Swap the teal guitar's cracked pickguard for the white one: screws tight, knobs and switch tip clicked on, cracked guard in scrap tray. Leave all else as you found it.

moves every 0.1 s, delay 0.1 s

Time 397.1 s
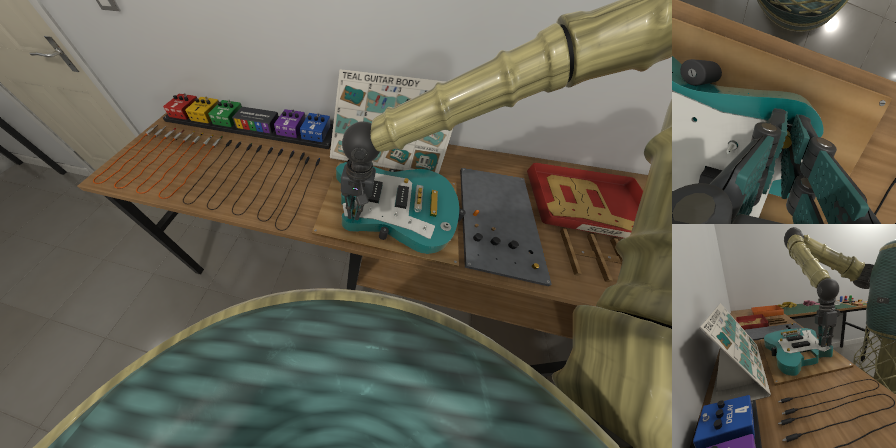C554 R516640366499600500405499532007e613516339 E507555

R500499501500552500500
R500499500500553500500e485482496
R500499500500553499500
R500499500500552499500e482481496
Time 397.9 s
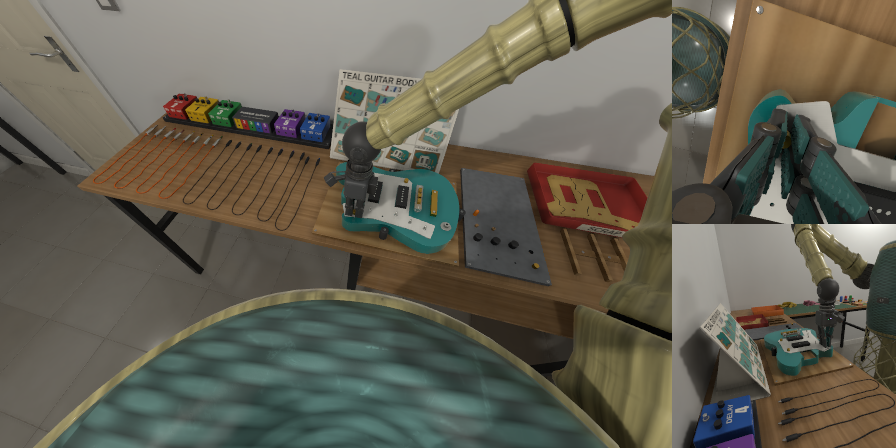C554 R516639366499600500535501594007e599500335 E507555

R500499500500555499500
R500499500500557500500e465475490
R500499500500558499500
R500499500500558499500e459477489
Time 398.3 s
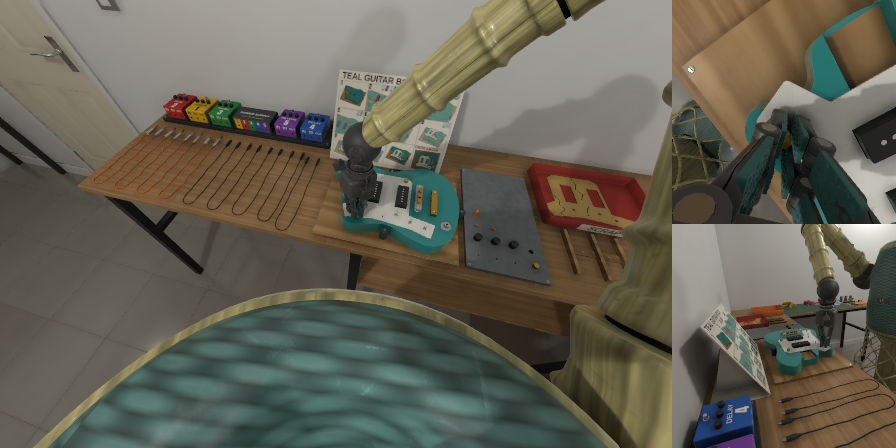C554 R516640366499600500594501534007e585489332 E507555

R500499500500557499500
R500499500500557499500
R500499500500557499500
R500499500499558499500e458487488
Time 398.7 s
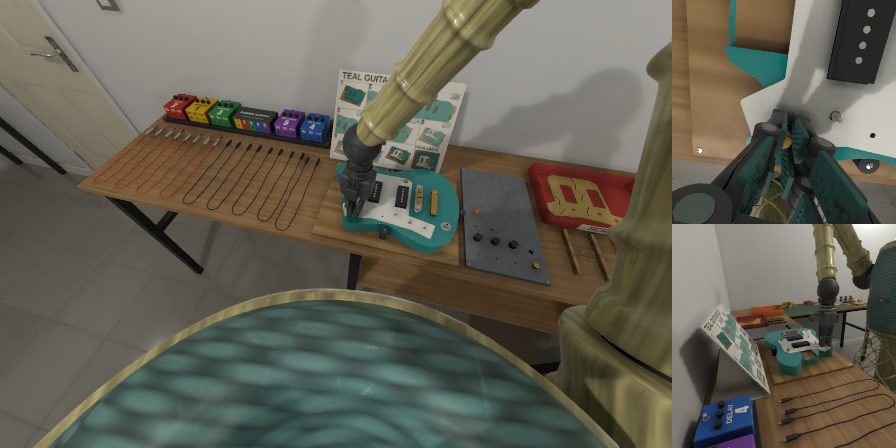C554 R516640366499600500586501449007e567480326 E507555

R500499500499558499500
R500499500500557499500e461491488
R500499500500542499500
R500499500500518499500
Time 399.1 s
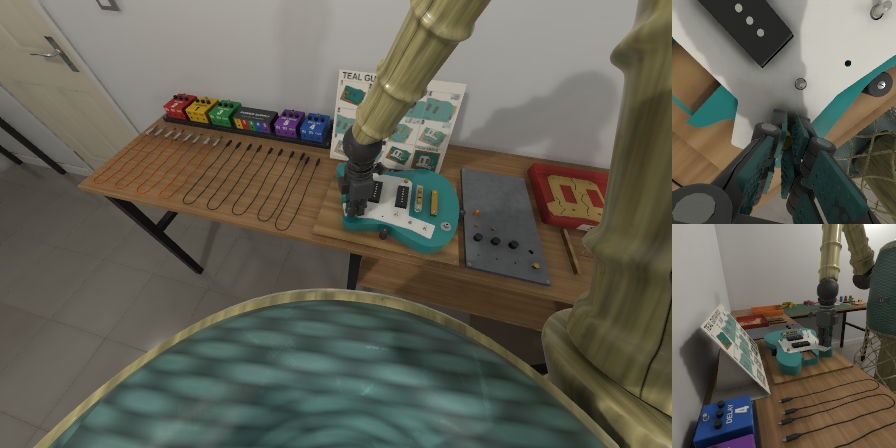C554 R516640366499600500518500402007e550475321 E507555

hold
hold
R500499500500500499512
hold
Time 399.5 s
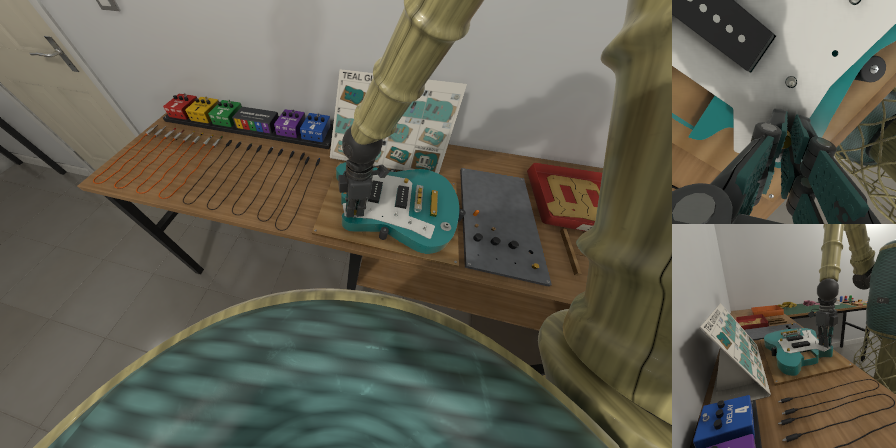C554 R516640366499600500510500401007e546474320 E507555

R500500500
hold
R500500500500494500500
R500500500500473500500
